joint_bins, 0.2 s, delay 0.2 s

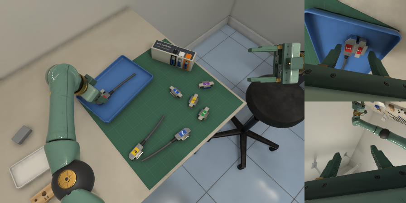R joints 99 24 -59 54 -50 82 -135, 693 -51 1044, -5 100 5, -81 -1 -59, 72. L joints 113 41 -93 32 136 -96 158, 728 448 838, 25 -23 -94, 66 75 -1, 65. Torso joints 134. Camera 335 233 1526, 46 1 -89, -2 -100 -2

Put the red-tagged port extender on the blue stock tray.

128 128 128 128 128 128 128 166 139 125 131 119 132 110 134 150 128
